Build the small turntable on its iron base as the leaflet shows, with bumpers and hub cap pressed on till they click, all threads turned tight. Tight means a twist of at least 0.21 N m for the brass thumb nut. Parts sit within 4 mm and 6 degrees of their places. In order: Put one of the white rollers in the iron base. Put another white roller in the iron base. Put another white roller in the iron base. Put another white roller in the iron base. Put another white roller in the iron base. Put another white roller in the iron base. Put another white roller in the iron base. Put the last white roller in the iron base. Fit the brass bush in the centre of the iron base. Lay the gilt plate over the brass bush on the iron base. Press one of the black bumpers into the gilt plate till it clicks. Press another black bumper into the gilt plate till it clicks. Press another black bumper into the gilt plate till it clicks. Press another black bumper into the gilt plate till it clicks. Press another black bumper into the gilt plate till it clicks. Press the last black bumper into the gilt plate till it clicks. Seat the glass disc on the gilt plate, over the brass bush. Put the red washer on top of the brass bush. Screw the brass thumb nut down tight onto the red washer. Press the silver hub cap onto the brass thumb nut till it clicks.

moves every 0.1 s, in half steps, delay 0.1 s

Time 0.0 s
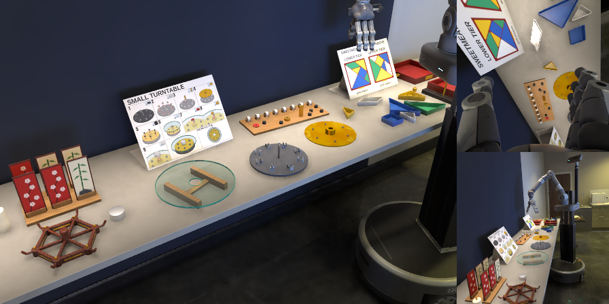C531 R646654754500600500515500401152t500408676i530590678m500590678r470590678e706524706

hold
B502500496
B506500486
B511500471
B517499458
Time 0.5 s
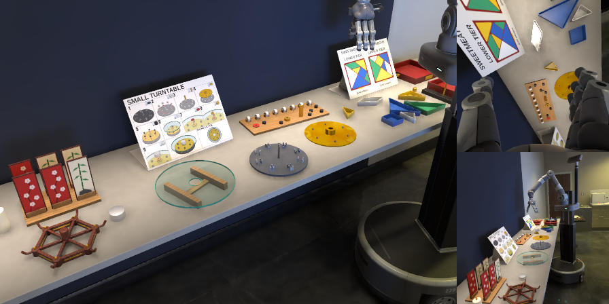C531 R647654756500600500512500401152t500408676i530590678m500590678r470590678e706524706

R500500502 B521499446
B525499438
B527498432
B529498428
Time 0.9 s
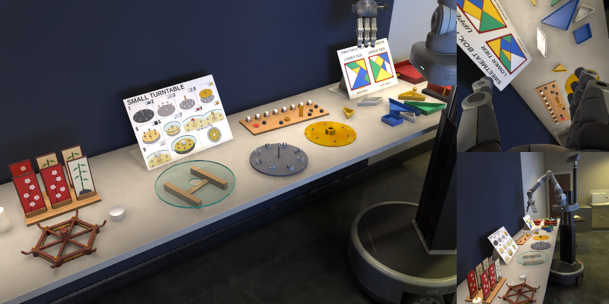C531 R655654768500600500495500400152t500408676i530590678m500590678r470590678e705524708

R502500502 B529498429
B528498432
B526498437
R500500500 B522499446
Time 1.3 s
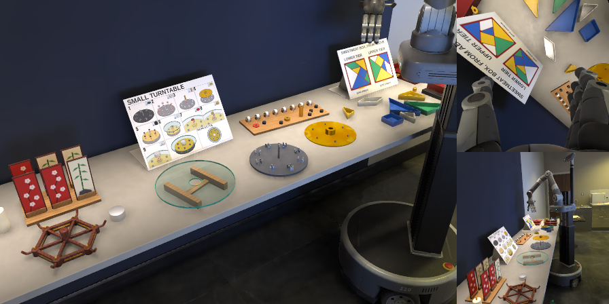C531 R668654781500600500473500404152t500408676i530590678m500590678r470590678e703524711

B517499457
R500500498 B513499468
B508500482
R498500498
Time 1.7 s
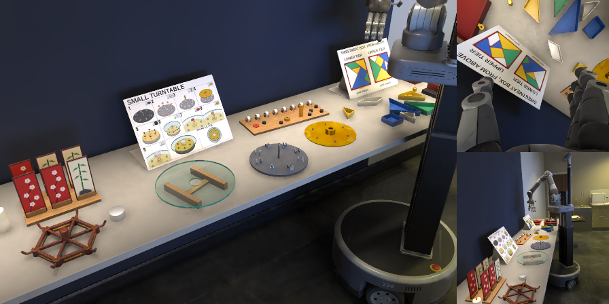C531 R676655787500600500462500408152t500408676i530590678m500590678r470590678e703524714

hold
hold
hold
hold
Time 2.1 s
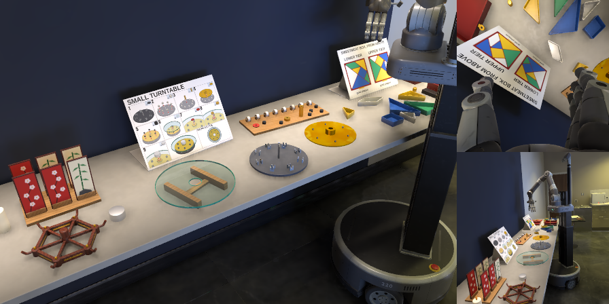C531 R676655787500600500462500408152t500408676i530590678m500590678r470590678e702524714

R477506488500510500500
R450512475500522500500
R419520461500534500500
R399526451500544500500
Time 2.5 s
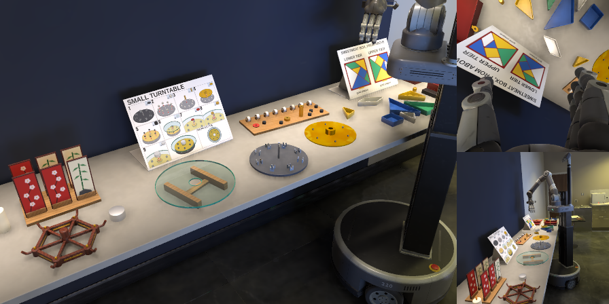C531 R668656783500600500451500413152t500408676i530590678m500590678r470590678e700524714

R391528446500550500500
R390526446500550500500
R389526444500550500500
R387528445500550502500
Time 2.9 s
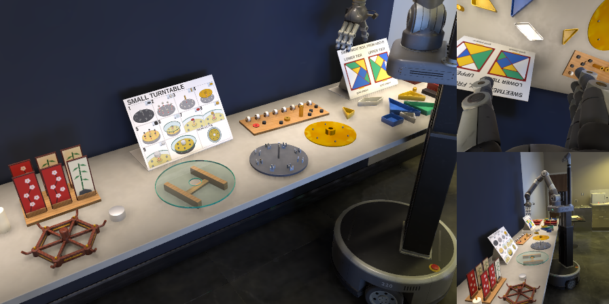C531 R644663772500600500422500437152t500408676i530590678m500590678r470590678e687523716

R387530445500550502500
R389528444500550500500
R390526446500548500500
R389528444500548502500
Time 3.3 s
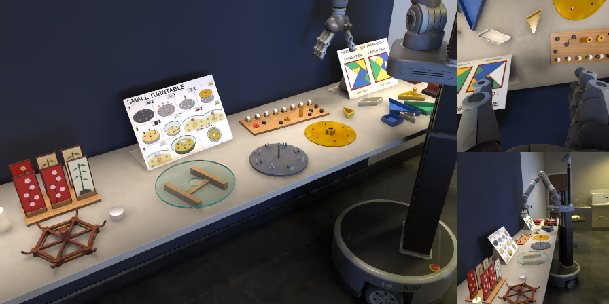C531 R619669760501600500404501471152t500408676i530590678m500590678r470590678e672525718

R390528446500550502500
R389528444500550502500
R387528445500550502500e422530497
R387528445500550502500
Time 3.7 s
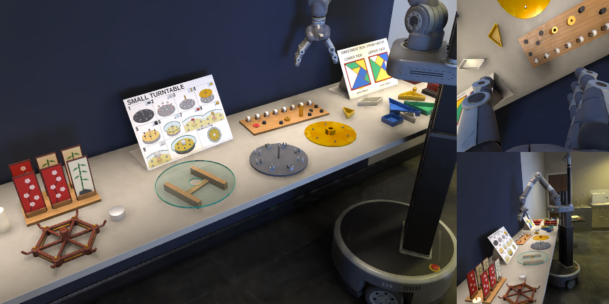C531 R594675748501600500400501509152t500408676i530590678m500590678r470590678e653530719

R390528446500550502500
R388526447500550502500
R387526445500548502500
R389528444500548502500
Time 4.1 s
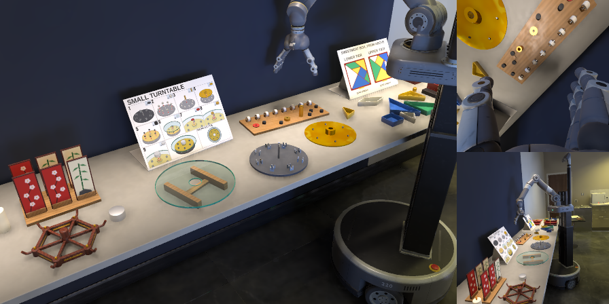C531 R569682736501600500412501547152t500408676i530590678m500590678r470590678e635539716

R390530446502550502500
R392534448502548502500
R396540449500546502500
R406546455501542504500
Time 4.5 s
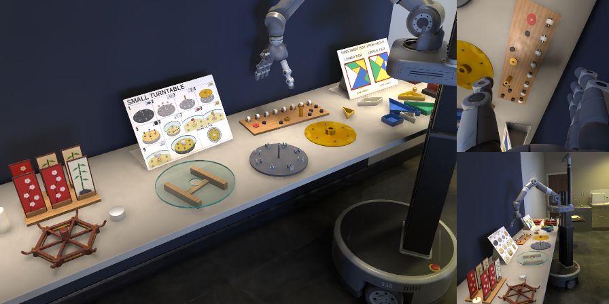C531 R545689724501600500435501576152t500408676i530590678m500590678r470590678e616550708

R428552465501532504500
R451554477500522502500
R474548491500512502500
R491538498
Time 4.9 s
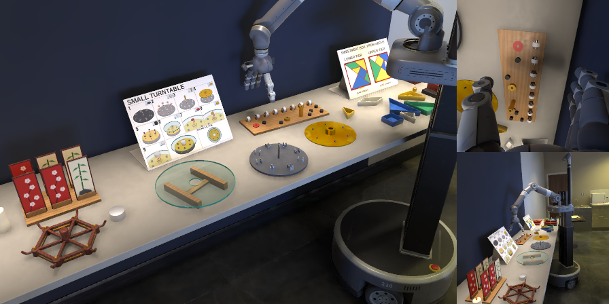C531 R530701717501600500454501589152t500408676i530590678m500590678r470590678e603565701

R500520502
hold
hold
R500500500
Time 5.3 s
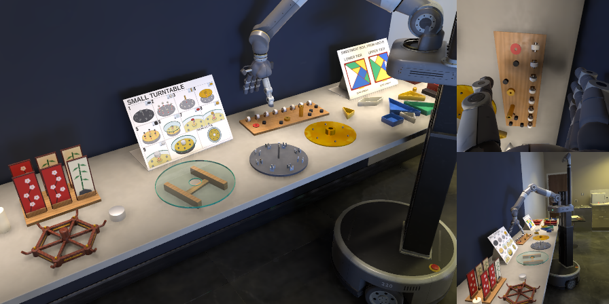C531 R530704717500600500454500589152t500408676i530590678m500590678r470590678e601568701

R498502498t500504500i500496500m500496500r500496500
R484510493t500512500i500488500m500488500r500488500
R467520486
R451536477t500510499i500490499m500490499r500490499
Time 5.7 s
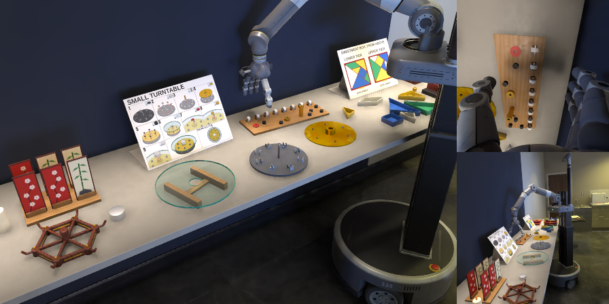C531 R528706716500600500454500589143t500415677i530582679m500582679r470582679e600570701

R444546472500502502500t500508499i500489499m500490499r500489499
R453552477t500507500i500489500m500489500r500489500
R467548486t500506500i500488500m500488500r500488500
R485540495t500507500i500487500m500487500r500487500
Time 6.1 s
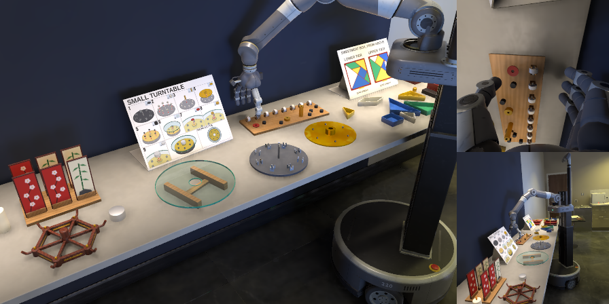C531 R517716711500600500455500589120t500425676i530568678m500569678r470568678e594584697

R495532497t500508500i500488500m500488500r500488500
R500518498t500508499i500488500m500488500r500488500
Rt500509499i500488500m500488500r500488500
Rt500510500i500488500m500488500r500488500
